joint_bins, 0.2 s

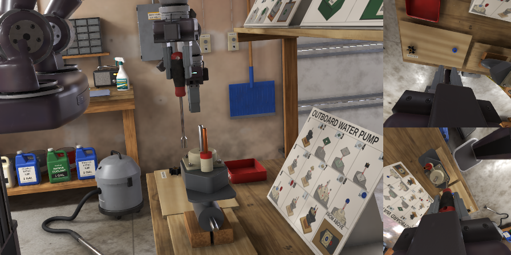R joints -22 12 11 114 -1 44 132, 373 -65 416, -1 -1 -100, -94 34 0, 33. L joints -1 34 14 107 0 24 1, 436 184 284, 0 0 -100, 1 -100 0, 19. Torso joints 984. Base. Camera 267 -1110 533, 12 97 -23, 99 -14 -7

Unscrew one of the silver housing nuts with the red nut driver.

128 130 130 128 128 123 128 63 128 127 128 129 128 127 128 52 128 128 128 128
